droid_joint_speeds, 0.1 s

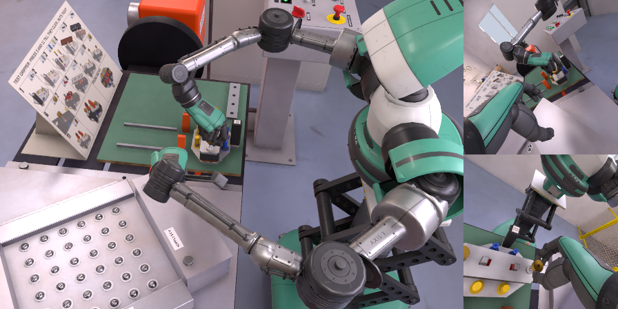R joints 103 25 -97 69 127 -102 -114, 494 -96 108, 1 -1 -100, -94 35 -1, 17, tips 15 29 124, 24 62 126, 6 60 126, -10 43 56, -22 41 51. L joints 99 47 -84 81 130 -68 -60, 561 117 178, 1 -21 -98, -4 98 -21, 67, tips 15 -6 125, 24 -88 126, 6 -88 125, -10 -40 66, -21 -39 59. Torso joints 201. Base. Camera 480 752 951, -4 -68 -73, -100 -2 7

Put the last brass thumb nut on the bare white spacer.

[-0.04, 0.00, 0.00, 0.00, -0.03, 0.03, -0.01, 0.98, 0.000, 0.000, 0.000, 0.000, 0.000, 0.000, 0.000, 0.000, 0.000, 0.000, 0.000, 0.000, 0.000, 0.000, 0.000, 0.00, 0.00, 0.00, 0.01, 0.00, 0.00, 0.01, 0.30, 0.000, 0.000, 0.000, 0.000, 0.000, 0.000, 0.000, 0.000, 0.000, 0.000, 0.000, 0.000, 0.000, 0.000, 0.000, 0.000, 0.000, 0.000, 0.00]
